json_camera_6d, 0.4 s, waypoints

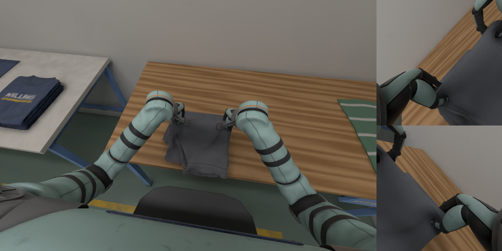R 149 2 605, -7 58 81, 4 -81 58, 2, tips 15 33 103, 18 48 105, 3 48 105. L -32 -21 620, 7 60 80, -26 79 -56, 6, tips 13 -29 104, 19 -47 106, 2 -47 105. Base. Head 8 55. Camera 1471, 0 -55 -84
{"right": {"position": [0.149, 0.002, 0.605], "rotation": [-0.997, -0.075, -0.032, 0.042, -0.810, 0.585], "gripper": 0.002, "thumb": [0.015, 0.033, 0.103], "index": [0.018, 0.048, 0.105], "middle": [0.003, 0.048, 0.105]}, "left": {"position": [-0.032, -0.021, 0.620], "rotation": [0.964, 0.169, -0.204, -0.257, 0.786, -0.563], "gripper": 0.006, "thumb": [0.013, -0.029, 0.104], "index": [0.019, -0.047, 0.106], "middle": [0.002, -0.047, 0.105]}, "base": [0.000, 0.000, 0.000], "head": [0.140, 0.962]}

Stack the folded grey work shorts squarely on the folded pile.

{"right": {"position": [0.163, -0.026, 0.707], "rotation": [-0.997, -0.068, -0.031, 0.022, -0.666, 0.746], "gripper": 0.000, "thumb": [0.017, 0.060, 0.089], "index": [0.016, 0.027, 0.095], "middle": [0.004, 0.038, 0.100]}, "left": {"position": [-0.020, -0.048, 0.722], "rotation": [0.965, 0.167, -0.200, -0.261, 0.637, -0.725], "gripper": 0.000, "thumb": [0.017, -0.060, 0.089], "index": [0.016, -0.024, 0.094], "middle": [0.004, -0.036, 0.099]}, "base": [0.000, 0.000, 0.000], "head": [0.141, 0.961]}
